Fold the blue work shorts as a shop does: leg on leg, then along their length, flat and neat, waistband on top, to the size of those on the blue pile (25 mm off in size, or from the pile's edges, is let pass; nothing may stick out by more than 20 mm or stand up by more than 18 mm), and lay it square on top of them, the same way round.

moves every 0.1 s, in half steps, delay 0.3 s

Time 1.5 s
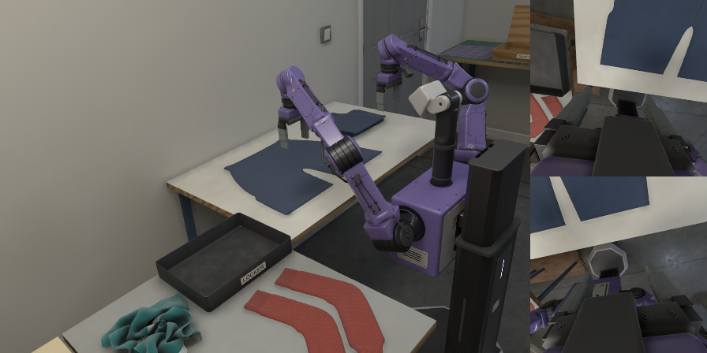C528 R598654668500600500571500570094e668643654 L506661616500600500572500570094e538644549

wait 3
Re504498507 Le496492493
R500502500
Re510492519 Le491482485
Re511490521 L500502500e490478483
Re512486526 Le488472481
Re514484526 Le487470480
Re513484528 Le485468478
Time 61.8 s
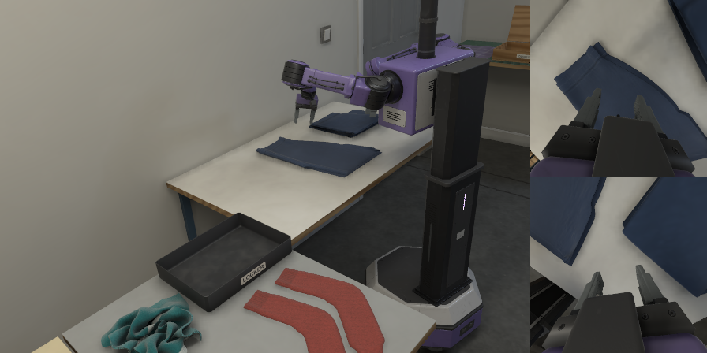C528 R598697757488599488488511599061e682631792 L520696750481597513598519499060e512615665

R417508468509460496500 L490512402488546491500e496534404
R412512465512458495500 L490516400488548491500
R411518463512456495500 L490520402488548491500
R411520463509456496500 L491522407488546491500
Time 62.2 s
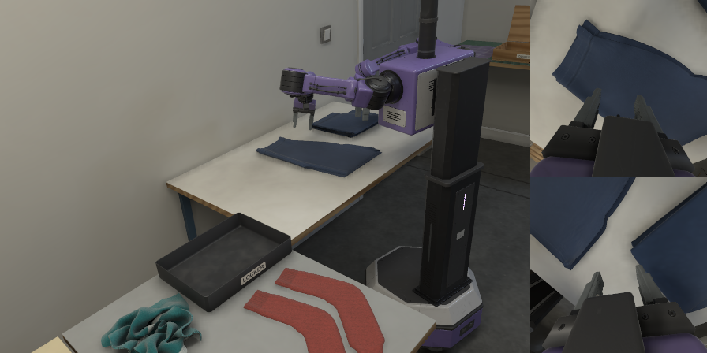C528 R586698753492599491469506595061e667631791 L518696735487599510596515476060e509618651

R414522464509458496500 L492526411488542491500
R422524467507462496500e414524447 L494528420489538493500
R429524471507468498500 L496530429491534494500
R440526476505474497500 L497530439493526496500
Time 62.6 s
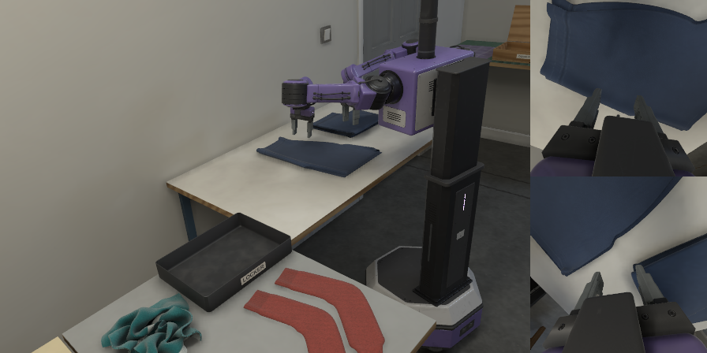C528 R572700747497600495448502585061e650634785 L516699720494600506587508451060e510624636

R451526481504480499500 L497530448493520496500
R464528487 L498530460497512497500
R473528491502494500500 L499530471497508497500
R481530493 L501532480
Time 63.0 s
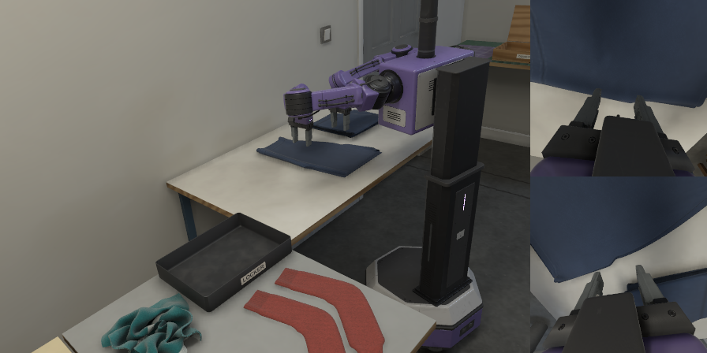C528 R560704743500600498433501574061e637637776 L515704708499600502576502435060e512629625

R487532495e491526487 L502534486
R491536496 L501534490
R493536496 L500536492
R494536499 L501534494
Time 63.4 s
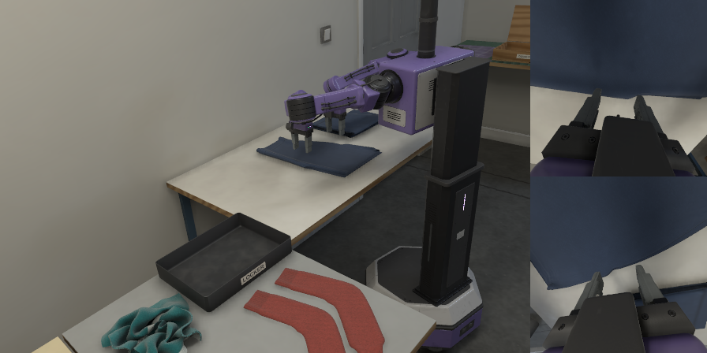C528 R555708741501600500429501570061e632639772 L515708702500600500572500430060e514632621

R498532500 L501532496
R500524500 L500522498
R500512500 L500512498
hold
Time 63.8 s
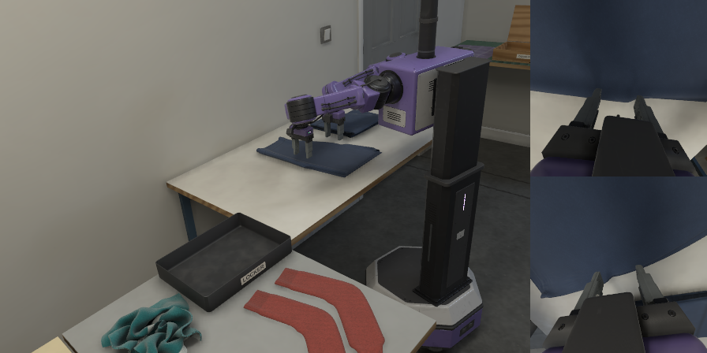C528 R554714740500600500429501570061e631643770 L515714701500600500571499430060e514633621

hold
hold
hold
R500510500 L500510500
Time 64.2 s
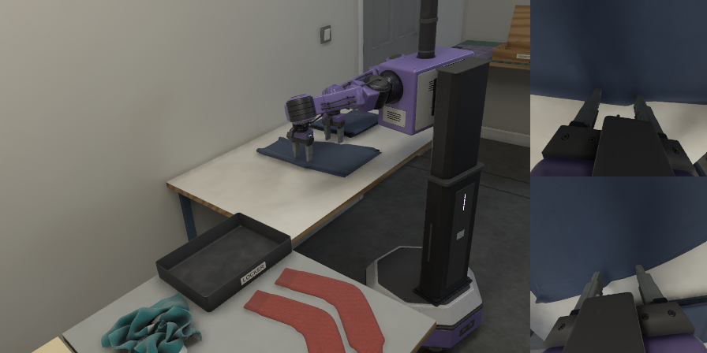C528 R554717740500600500429500570061e630645770 L515717700500600500572500430060e513633622

R500522500 L500522500
R498532500 L500532500
R498534500 L500534500
R500526500e498520493 L502524500
hold
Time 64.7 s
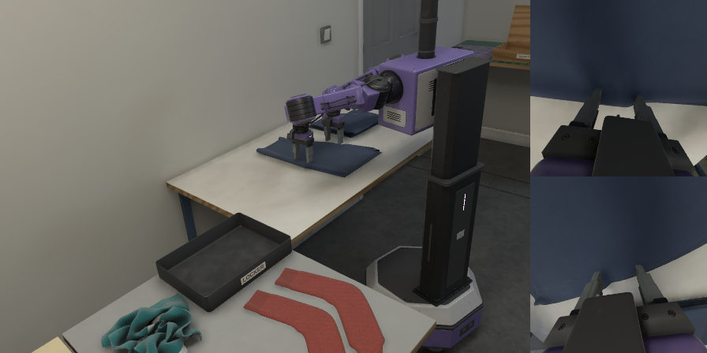C528 R554719740500600500429500570061e630645769 L515719700500600500572500430060e513633622

hold
hold
L500500500
hold
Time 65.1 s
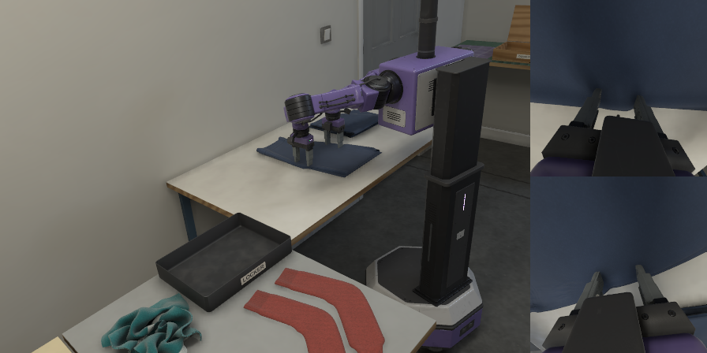C528 R553723740500600500429501570061e630648768 L515722700500600500572500430060e512633624

R500502500 L500504500
R500508500 L500508500
R500510500 L500510500
hold
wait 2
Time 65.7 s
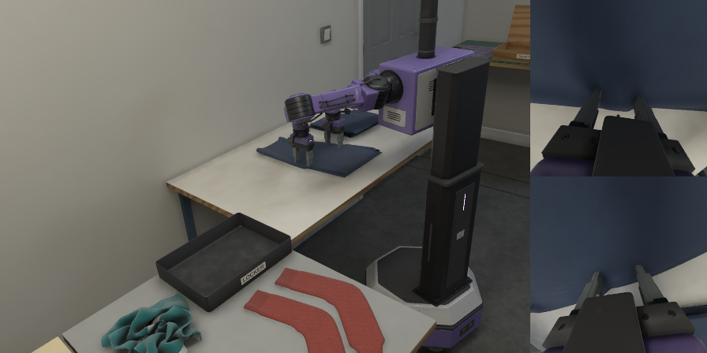C528 R553723740500600500429500570061e630648768 L515723700500600500572500430060e512633625

R500504500500498500493 L500504500500500500493
hold
R500502500500500500493 L500504500500500500493
hold
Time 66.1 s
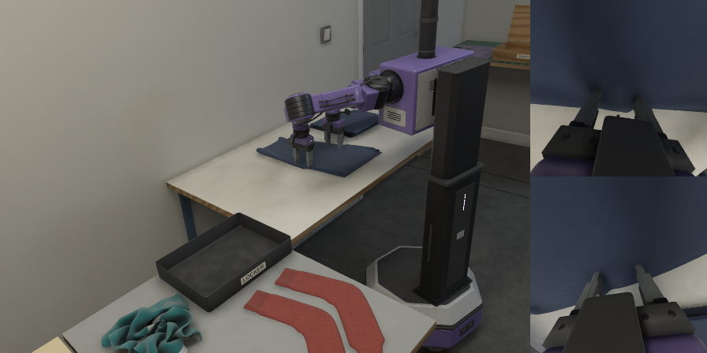C528 R553724740500600500429500570061e630649768 L515723700500600500572500430060e512632625

R500502502500500500493 L500504500500500500493
hold
hold
hold
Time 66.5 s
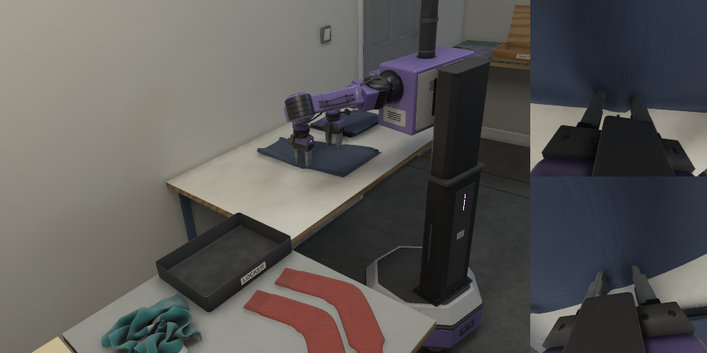C528 R554724740500600500428500570047e630649768 L515723701500600500572500430047e512632625

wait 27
R500504500500500500493 L500504500500500500493
hold
R500504500500500500493 L500504500500500500493
L500504498500500498493
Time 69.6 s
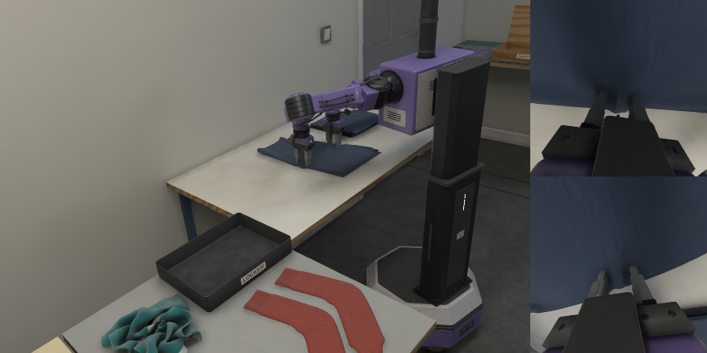C528 R553723740500600500428500570041e630649768 L515723701500600500571500430041e512632625

R500502502500500500497 L500504498500500498493
hold
L500504500
hold
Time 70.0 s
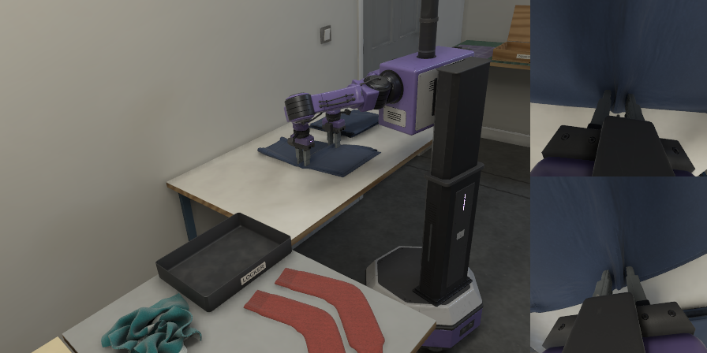C528 R554724740500600500428500570026e630649768 L515723701500600500571500430025e512632625

hold
R500504502500502498536 L500504500500500500537
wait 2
R500502500502500500500
hold
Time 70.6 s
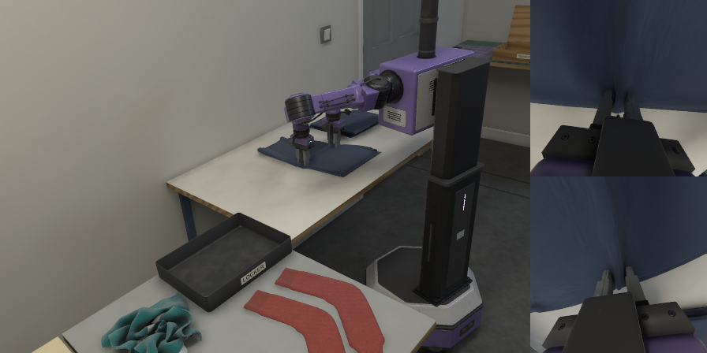C528 R554724740500600500428500570040e630649768 L515723701500600500571500430029e512633625

hold
hold
R500508500 L500508500
R500510500 L500510500
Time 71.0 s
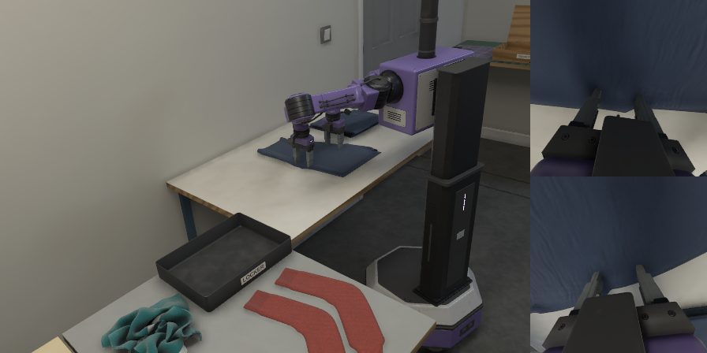C528 R554724740500600500429500570062e630648768 L515724701500600500571500430061e512633625

hold
R500510500 L498510500
hold
hold
R500510500498500500490 L500510500500500500490
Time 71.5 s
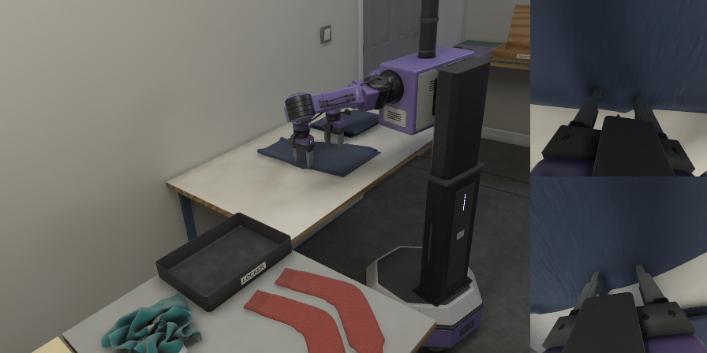C528 R554724740500600500428499570062e630648768 L515724701500600500571500430061e512632625

R500510500500500500490 L500510500500500500490
L500510500500500500490
hold
L498510500
hold
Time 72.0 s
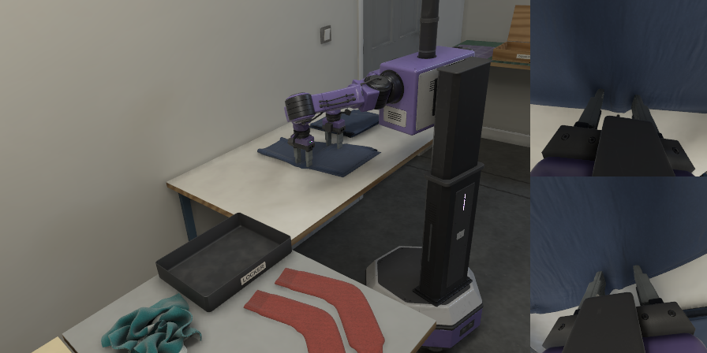C528 R554724740500600500428500570052e630649768 L516724701499600500571501430052e512632625

R498510501500500498503
L498510500499498498503
hold
R500510502500500500500
R500510502500500500503 L498510500500500500500
hold
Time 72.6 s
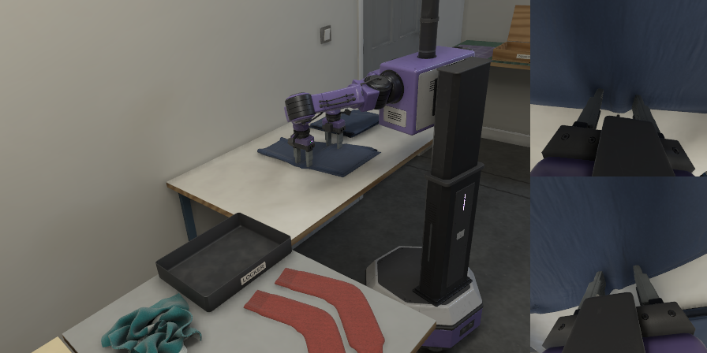C528 R554724740500600500428500570052e630649768 L516724701500600500571500430054e512632625

hold
hold
R500510502500500500491 L499510498500500500492
hold
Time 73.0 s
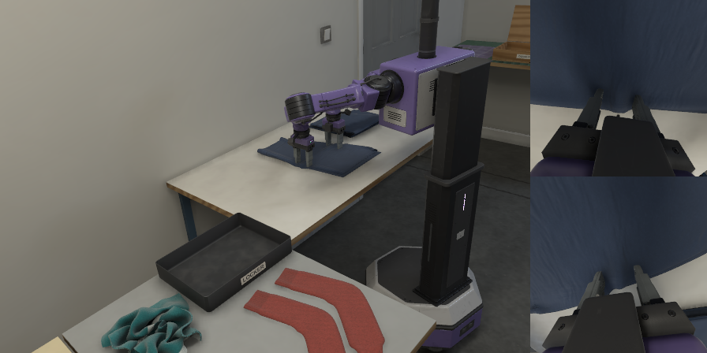C528 R554724740500600500428500570055e630648768 L515724701500600500571501430054e512632625

hold
L498510500
hold
hold
R500510502500500498494 L498510500499500498493
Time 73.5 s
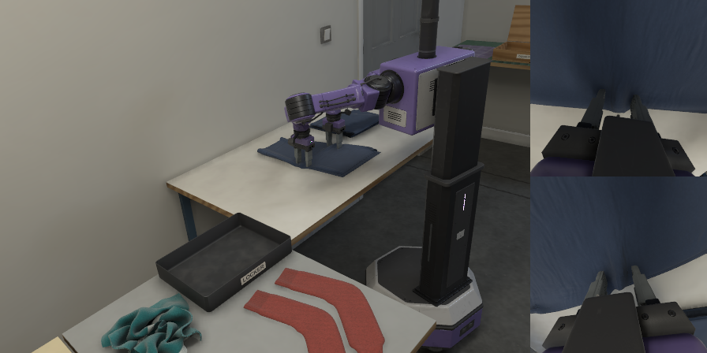C528 R554724740499600500428500570047e630649768 L516724701499600501571501430047e512633625

hold
hold
hold
hold
hold
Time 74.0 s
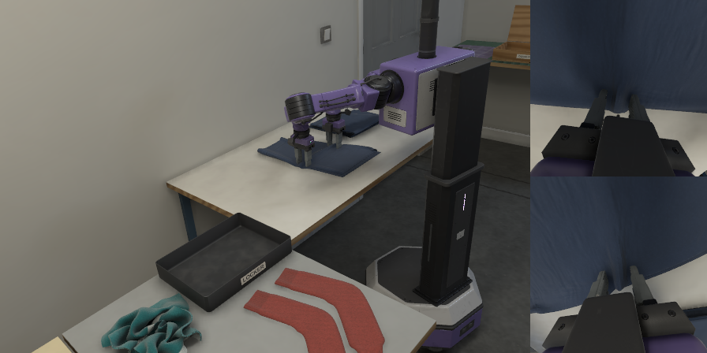C528 R554724740500600500428500570042e630649768 L516724701500600500571500430041e512632625

R498510501500500500490 L498510500500500500492
R498510501500500500490
hold
hold
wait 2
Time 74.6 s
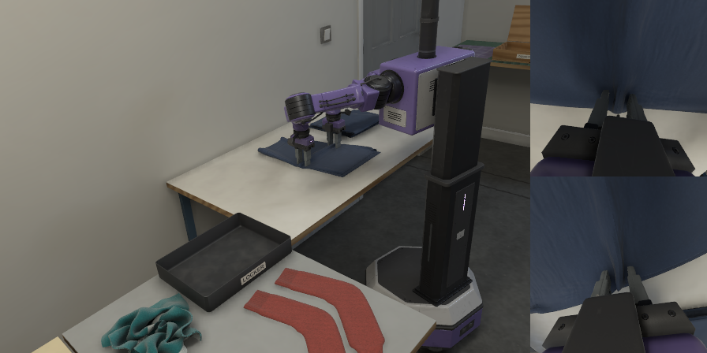C528 R554724740500600500428500570033e630648768 L515724701500600500571501430034e512632625

R500510502500500500503
hold
hold
hold
R498502501 L498502501
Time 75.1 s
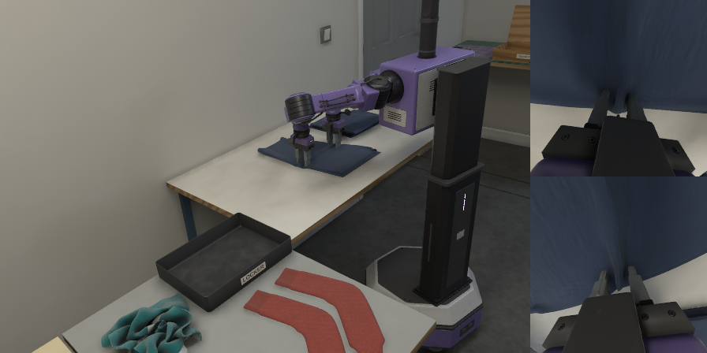C528 R554724740499600500428500570035e630648768 L515724701500600500571501430034e512632625

hold
hold
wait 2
R500504500500500500490 L498504500500500500493
R500504500500500500490
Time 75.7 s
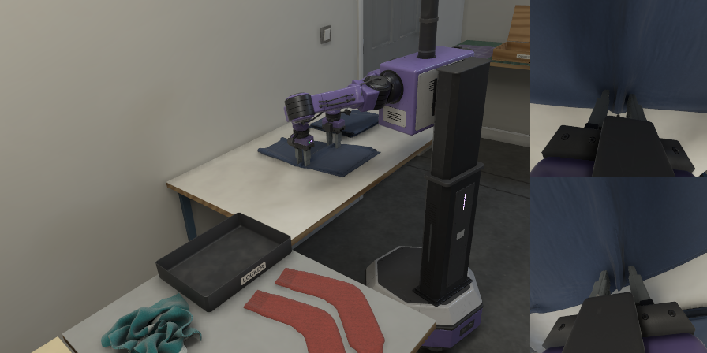C528 R553724740500600500428500570036e630648768 L515723701500600500571500430033e512632625

hold
L500504500
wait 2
R499490504500500500503 L499492498
R500480506500500498500 L497482495
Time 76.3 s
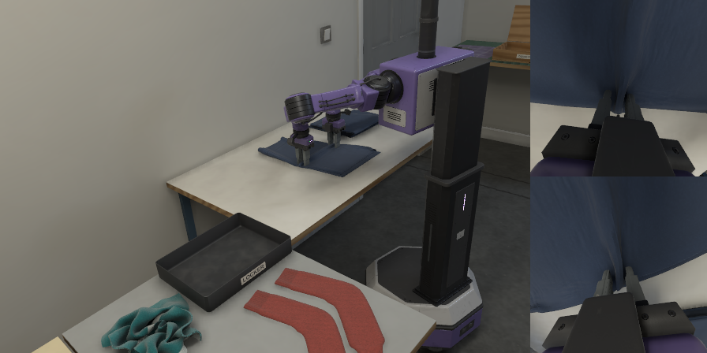C528 R553724740499600500428500570026e630648768 L515723701500600500571500430027e512632625

R500480506500500498497 L497480497500498500500
R501486502
hold
hold
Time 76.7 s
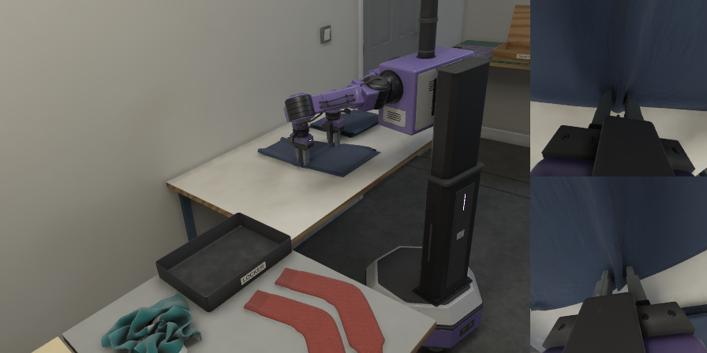C528 R553722740500600500428500570028e630647768 L515722701500600500571500430026e512633624

hold
hold
R500500500500500500503
hold
hold
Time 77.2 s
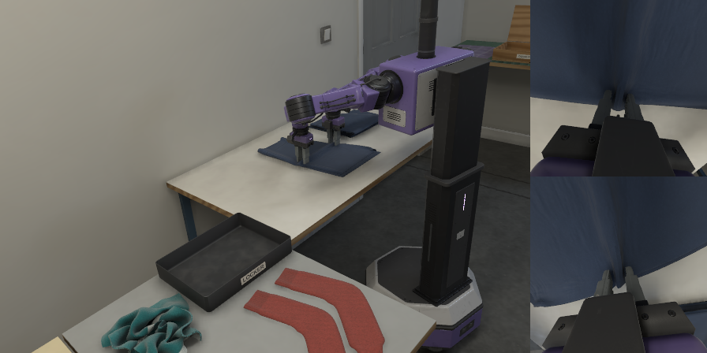C528 R554721740500600500428500570026e630646769 L515721700500600500572500431026e513633623

R504498509490490508529 L491498494503500497525
R508496517481480516500 L482496489508500494500
R512494526474472522500e564532549 L473494485511500490500
R514494526474470522500 L473494485511500490500
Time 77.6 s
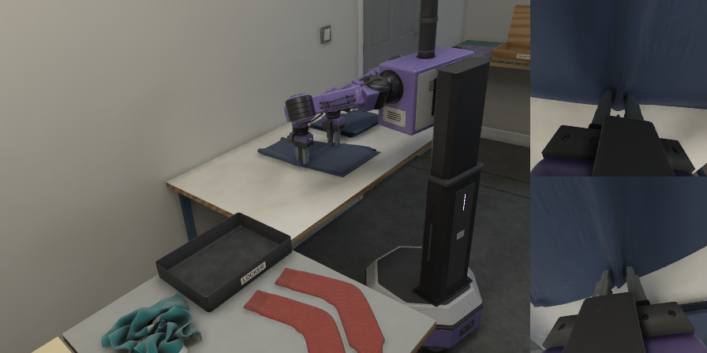C528 R554721740500600500428500570029e630646769 L515721700500600500572500430026e513633623

R512496519479478517500 L480494489508500492500
hold
hold
hold
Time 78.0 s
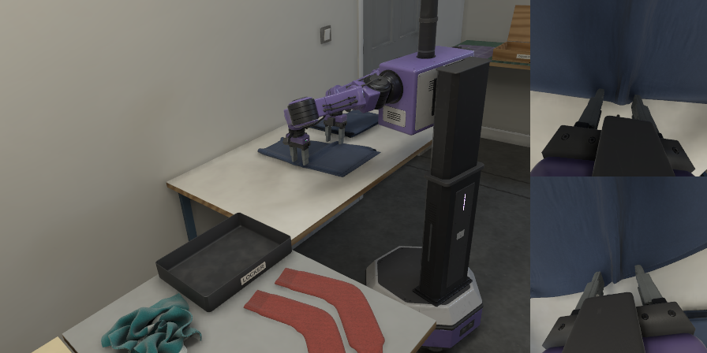C528 R555720743492599488420501560058e638650775 L511720698504600505572500431051e515635618

hold
hold
R502504499493494504516 L502504500500500500495
R504508499488490507500 L504510499
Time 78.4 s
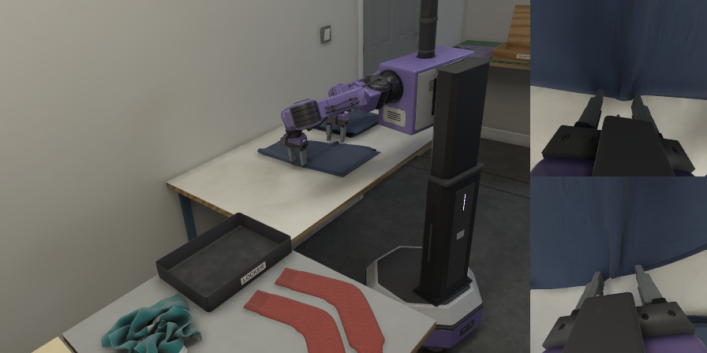C528 R556720745488598483417500556058e642652777 L510720698506600507572500430051e516635616

R507510498482486512500 L504512499498502501500
R508510500481486512500 L507512498
R506508500485488509500 L504508499
L502506499500500500500
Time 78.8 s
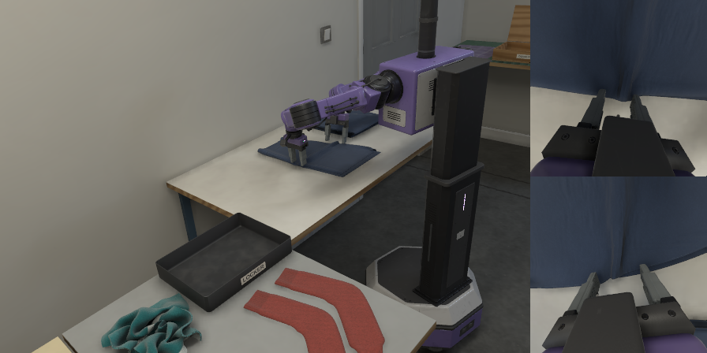C528 R556720744487597479415500553074e643653778 L510721698506600507572500430046e516635616

hold
hold
hold
hold
